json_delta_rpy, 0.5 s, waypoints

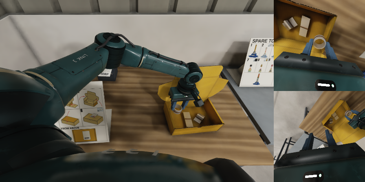R 414 -196 346, 25 12 -96, 2 99 13, 40. L 514 71 118, -2 0 -100, -63 78 1, 41. Base. Head 32 48. Camera 96 42 642, 57 36 -74, 53 -85 0

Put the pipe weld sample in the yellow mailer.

{"right": {"position": {"x": -0.1, "y": 0.2, "z": 0.0}}, "left": {"position": {"x": 21.4, "y": -6.6, "z": -75.2}, "rotation": {"roll": -0.2, "pitch": -0.5, "yaw": 0.0}, "grip": 0.28}, "base": {"forward": -0.1, "left": 0.1, "turn_left": 0.0}, "head": {"pan": -0.1, "tilt": 0.0}}
